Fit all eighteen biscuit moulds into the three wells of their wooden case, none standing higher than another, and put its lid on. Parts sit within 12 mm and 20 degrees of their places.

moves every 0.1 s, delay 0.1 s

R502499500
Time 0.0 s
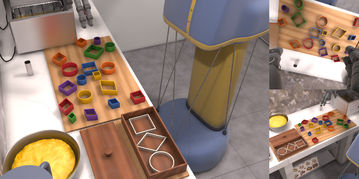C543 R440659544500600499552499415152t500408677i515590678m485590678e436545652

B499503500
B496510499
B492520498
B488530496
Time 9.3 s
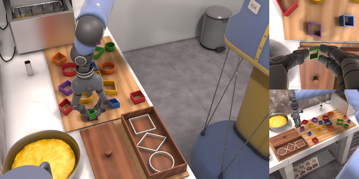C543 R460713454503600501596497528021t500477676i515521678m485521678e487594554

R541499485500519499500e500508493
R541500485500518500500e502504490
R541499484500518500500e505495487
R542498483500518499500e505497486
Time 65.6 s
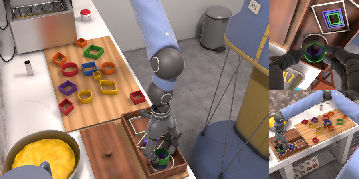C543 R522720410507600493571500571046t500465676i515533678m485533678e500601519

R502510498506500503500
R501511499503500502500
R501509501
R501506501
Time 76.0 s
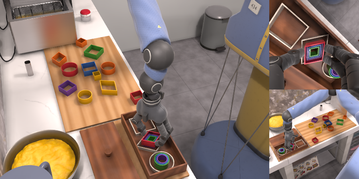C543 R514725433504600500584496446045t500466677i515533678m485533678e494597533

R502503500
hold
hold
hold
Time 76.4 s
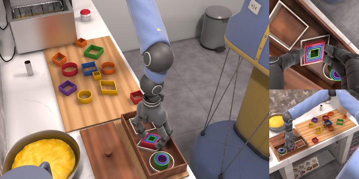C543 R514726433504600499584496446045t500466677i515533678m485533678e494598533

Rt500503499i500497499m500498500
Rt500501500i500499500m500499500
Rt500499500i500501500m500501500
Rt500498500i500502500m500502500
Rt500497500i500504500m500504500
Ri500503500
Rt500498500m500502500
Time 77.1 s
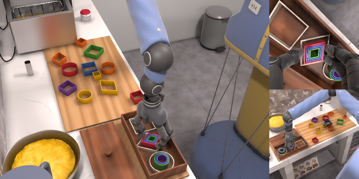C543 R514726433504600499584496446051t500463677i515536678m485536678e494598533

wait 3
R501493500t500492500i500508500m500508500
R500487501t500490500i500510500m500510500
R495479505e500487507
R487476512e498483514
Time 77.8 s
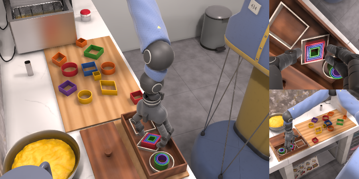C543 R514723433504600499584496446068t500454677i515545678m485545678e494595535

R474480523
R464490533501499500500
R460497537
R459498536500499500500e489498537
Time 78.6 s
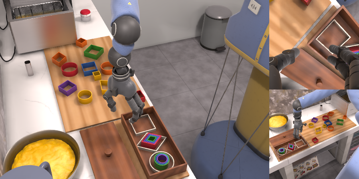C543 R486716458503600499585497448073t500452677i515547678m485547678e487589561

R459499537
R459498537501499501500
R460498537501498500500
R460499537e498499525
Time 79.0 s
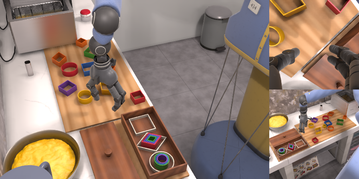C543 R468716474503600499586497449073t500452677i515547678m485547678e485589575

R461500536500499501500
R464502533
R471505527
R478508520500499501500
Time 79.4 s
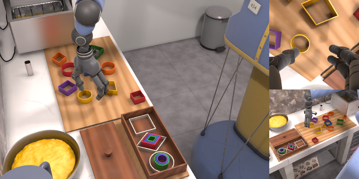C543 R449717491503600499587497451073t500452677i515547678m485547678e484589588

R488509511
R496508504
R500504501
hold
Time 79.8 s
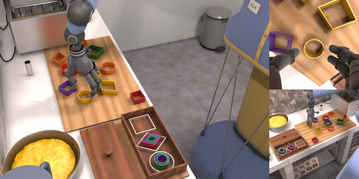C543 R444721496502600499588497452073t500452677i515547678m485547678e483592589

hold
hold
R502506499t500504500i500496500m500496500
R502514499t500505500i500495500m500495500
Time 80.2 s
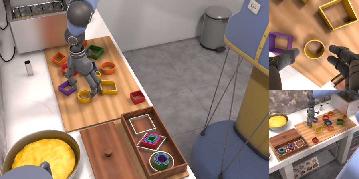C543 R444722496502600499588498452073t500452677i515547678m485547678e483592590

R501516499t500505500i500495500m500495500e495521498
R501511500t500505500i500495500m500495500e495521501
R502506500t500505500i500495500m500495500e496516499
Rt500505500i500495500m500495500
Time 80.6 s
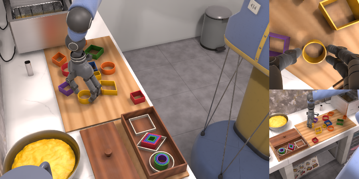C543 R444728496502600499588498452059t500459677i515540678m485540678e482599590

R502498499t500505500i500494500m500495500
Rt500501500i500499500m500499500
Rt500504499i500498499m500497499
Rt500505499i500497499
Ri500496499m500496499
Rt500505499
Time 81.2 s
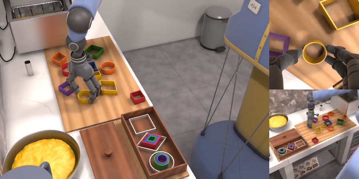C543 R444728496502600499587498452055t500461677i515538678m485538678e482599590

R501497500
R501493500
R502486499
R504475496500499500500
R509467491500498500500
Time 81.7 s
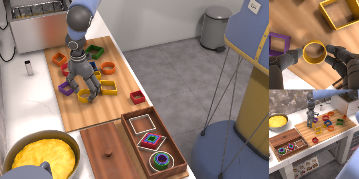C543 R444726496502600499587498452055t500461677i515538678m485538678e482598590

R520468479500497499500
R531477468500495499500e504488478
R536487460499495499500e503494472
R538494458499495499500e502500470
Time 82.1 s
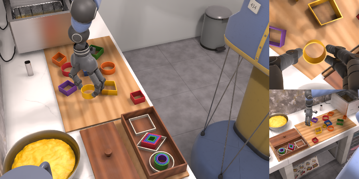C543 R452714487503600498590497456055t500461677i515538678m485538678e484591586

R539499459499495498500e501504469
R539499459499494498500e502504468
R538498459498495499500e503504468
R539498458498495499500e504505467
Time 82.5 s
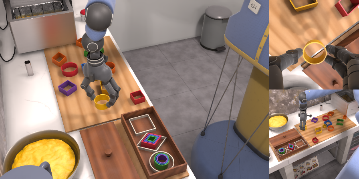C543 R469713468505600497593494464055t500461677i515538678m485538678e485590570

R539499459498495499500e505505466
R539500459499495499500e506505465
R539499458498495499500e507506464
R539498458498495499500e508506465
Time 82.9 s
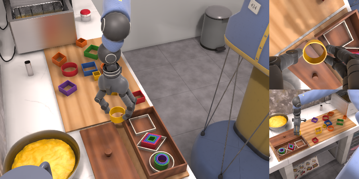C543 R483713452506600496595493470055t500461677i515538678m485538678e487591559

R539498459498494499500e510506463
R539498459498494499500e511506463
R538499459498495499500e513506461
R538499459498495499500e514506462
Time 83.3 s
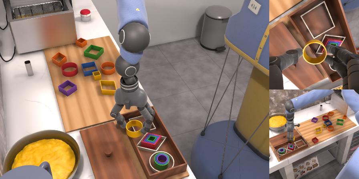C543 R501713432508599494597491479055t500461677i515538678m485538678e493592539

R537500460498495499500e515506463
R535501463498496499500e514508466
R529504470498497500500
R522506477499497500500
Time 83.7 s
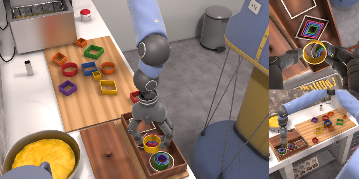C543 R515713417510599493598489485055t500461677i515538678m485538678e498594528

R513507487
R506507495499499500500
R502505499
hold
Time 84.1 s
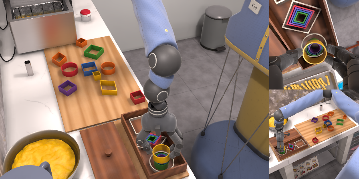C543 R521717411510599492599489488055t500461677i515538678m485538678e500597521

R501499500
hold
hold
R501499500
R501500500499500500500
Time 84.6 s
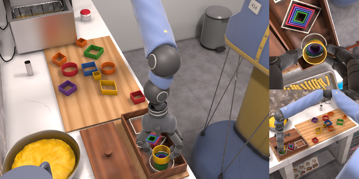C543 R521717411510599492599489488055t500461677i515538678m485538678e500597521

R502502500
R502504499
R503504497502500502500
R504504497504500504500
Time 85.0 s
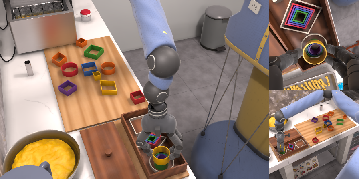C543 R521719411510599491599489488055t500461677i515538678m485538678e499598522

R505505497505500505500
R504508499505500506500
R503510500504500505500
R502510500503500503500
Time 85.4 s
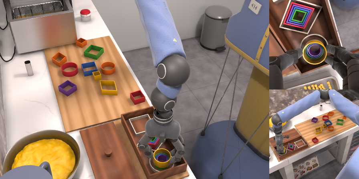C543 R522723410502600498599497488055t500461677i515538678m485538678e505598513

R501509500
R501506500
R501502500
hold
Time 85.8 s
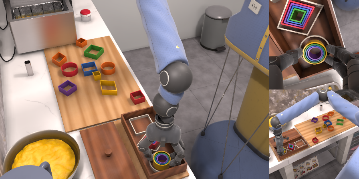C543 R522726410502600500599498488055t500461677i515538678m485538678e506599511

hold
Rt500502500i500498500m500498500
Rt500501500i500499500m500499500
Rt500499500i500502500m500502500
Rt500497500i500503500m500503500
Rt500497500i500504500m500504500
Ri500502500m500502500
hold
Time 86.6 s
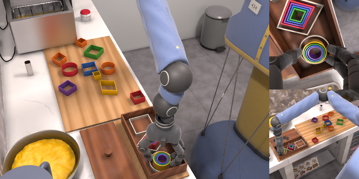C543 R522726410502600500599498488060t500458677i515541678m485541678e506599511

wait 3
R501494500t500494500i500506500m500506500
R500488501
R497480506500501500500
R491476513e495484514
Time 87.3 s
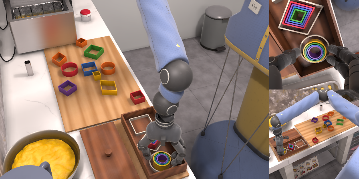C543 R522724410502600500599498488070t500453677i515545678m485546678e506598512

R481481526500502500500e488486525
R472489537500502500500e481492535
R467496544501503499500e478497541
R467498544501503499500e479498541
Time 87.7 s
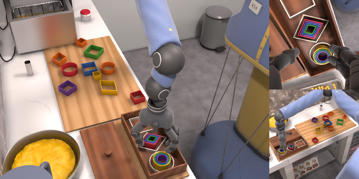C543 R512716423501600499599499485073t500451677i515547678m485547678e499591527

R469499543e481499541
R469498542500502500500e483499540
R468499543500503500500e485499540
R468499543501503500500
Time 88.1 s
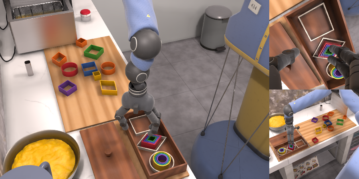C543 R500716439502600499598498482073t500451677i515547678m485547678e493590541

R468499543501503500500
R468498542
R468499543500503500500e491500539
R469499543
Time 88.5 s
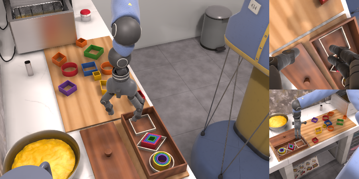C543 R486716458502600499598498478073t500451677i515547678m485547678e487590560

R469498543501503501500
R468498542501503501500
R468499542500503500500e496501536
R468499542500503500500
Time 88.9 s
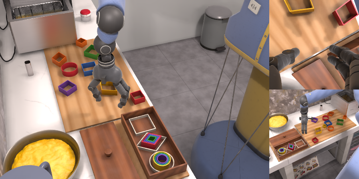C543 R470716478502600499596498473073t500451677i515547678m485547678e484589581

R468498543
R469498542501502500500
R468498542501503500500e500501530
R468499542501503501500e501501529
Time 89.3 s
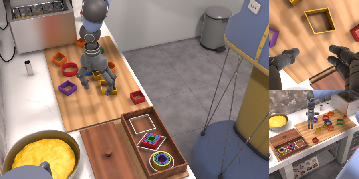C543 R458716495502600499596498471073t500451677i515547678m485547678e484589593

R468498543500503501500e501503529
R469498543500503500500e501505527
R469498542500503500500e502503525
R468499542
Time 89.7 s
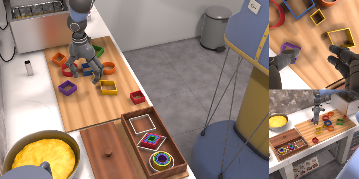C543 R442716515503600499594497466073t500451677i515547678m485547678e485590609

R468498543501502501500
R468497543501503501500
R468498543501503501500e502505517
R468498542500503500500e501511518
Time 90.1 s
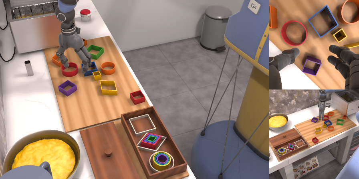C543 R430716532502600499593498463073t500451677i515547678m485547678e486591617

R469498541500503500500e499518518
R469499543501503501500
R470500540501502501500
R473502536501502501500
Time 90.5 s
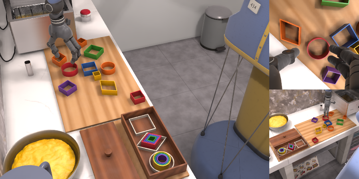C543 R415716550502600499591497459073t500451677i515547678m485547678e487595625

R478506529500502501500
R484509522500502501500
R492510513
R498508505
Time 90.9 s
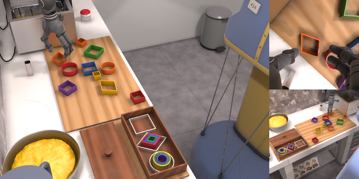C543 R405720564502600499590497456073t500451677i515547678m485547678e487599628

hold
R501499500
hold
hold
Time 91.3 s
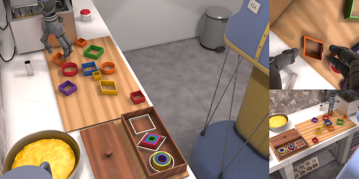C543 R404722565502600499590498456073t500451677i515547678m485547678e487600628

R501502499t500504500i500496500m500496500
R501506499t500505500i500495500m500495500
R501510500t500505500i500495500m500495500
R501511500500501500500t500505500i500495500m500495500
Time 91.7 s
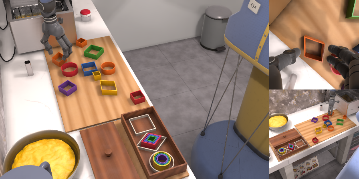C543 R404724565502600499590498456066t500455677i515544678m485544678e487601628

R502509500t500506500i500495500m500495500e496515496
R502505499t500506500i500495500m500495500e497514498
R502501500t500506500i500495500m500495500e498510499
Rt500501500i500499500m500499500e498507498
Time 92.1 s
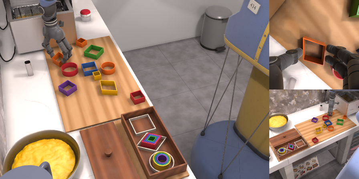C543 R404728565502600499590498456056t500461677i515539678m485539678e486605628

Rt500504499i500498499m500498499
Rt500505498i500497499m500497499
Ri500496499m500496499
hold
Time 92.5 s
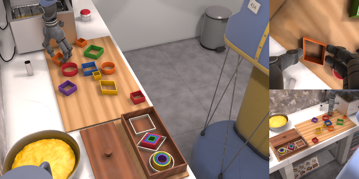C543 R404728565502600499590498455054t500462676i515538678m485538678e486606629

hold
R501493499
R501486499500499500500
R504474496500497500500
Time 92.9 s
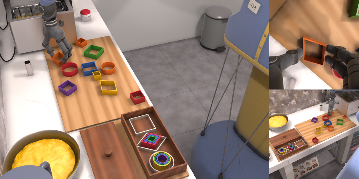C543 R404727565502600499590498456054t500462676i515538678m485538678e486605629

R509467492501494500500
R518468479501490499500
R528476466501486498500e499486484
R534486459501485498500e498488481
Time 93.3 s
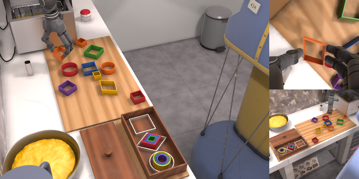C543 R411714557503600500595497469054t500462676i515538678m485538678e487598627

R536494457500484499500e497493482
R536498457500484499500e496496480
R536498458500484498500e496496478
R537498456500484498500e495498474
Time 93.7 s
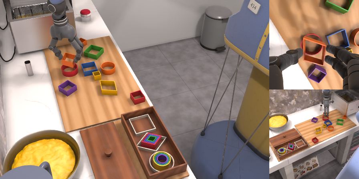C543 R426713538504600502600496492054t500462676i515538678m485538678e486593620

R536498457500485498500e496497474
R536499457500485498500
R536498457499485498500
R537499457499484498500
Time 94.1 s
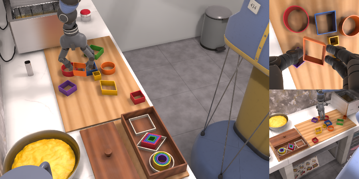C543 R440713520505600503599494514054t500462676i515538678m485538678e485591609

R536498457499484498500e497498468
R536498457500485498500e498496465
R537498456500484498500e499497464
R536499457499484498500e500498464
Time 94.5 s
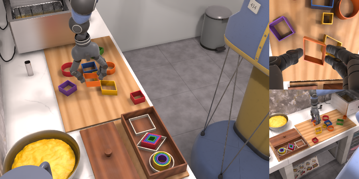C543 R454713504507600504594492534054t500462676i515538678m485538678e484590598

R535499458499485498500
R536498457499485498500
R536498457499484498500
R536498457499484498500
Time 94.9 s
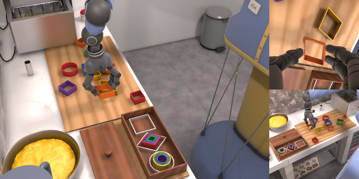C543 R468713485508600505583490555054t500462676i515538678m485538678e485588583

R536499457499485498500e506498458
R536499457499485498500
R536498457499484498500
R536499457499485498500
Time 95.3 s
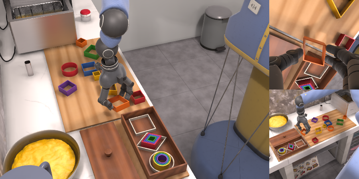C543 R483713467509599506568489573054t500462676i515538678m485538678e487587565

R536499457499485498500
R536499457499484498500e514500455
R536498457498484498500e515499458
R535499459498486499500e516501459
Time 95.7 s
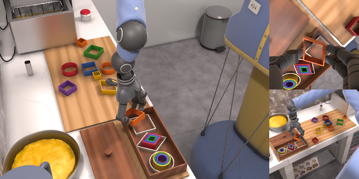C543 R498713449511599508549488587054t500462676i515538678m485538678e492586546

R532500462498487499500
R526502469499488498500
R520504476499491498500
R512507486499495499500
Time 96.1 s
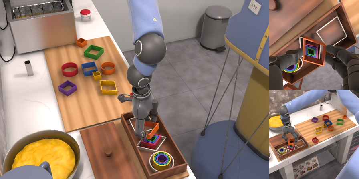C543 R511714433512599508530488595054t500462676i515538678m485538678e500587528

R506507495
R502504500
R501501500
hold
